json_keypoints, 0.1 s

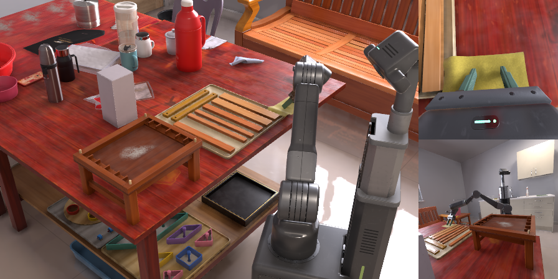R 205 -765 17, 53 -25 -81, -43 -90 0, 55. Base. Camera -37 1224 1201, 24 -79 -57, -96 -28 -1
{"arm": {"points": [141.3, -734.9, 114.3, 221.1, -731.6, 17.3, 189.0, -798.9, 17.2]}, "base": [0.0, 0.0, 0.000]}

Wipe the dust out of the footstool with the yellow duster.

{"arm": {"points": [141.3, -734.7, 111.6, 219.0, -735.8, 14.6, 191.2, -794.1, 14.5]}}
